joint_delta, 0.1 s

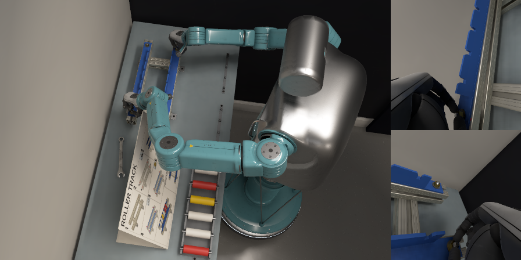R joints 45 19 -40 83 5 -85 61, 593 -215 858, 1 0 -100, 88 -48 0, 2, tips 14 34 106, 19 58 108, 7 45 63. L joints 84 23 -106 77 39 -56 56, 617 148 862, 9 31 -95, -96 28 0, 3, tips 19 -34 106, 18 -57 108, 7 -45 63. Torso joints 328. Base. Camera 110 751 2365, 15 -39 -91, -90 -43 4

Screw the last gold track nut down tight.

R505475504475469468549498t507517490i502484490m500501499 L500499501496501502499497t500493496i501506497m500501501 B500500500
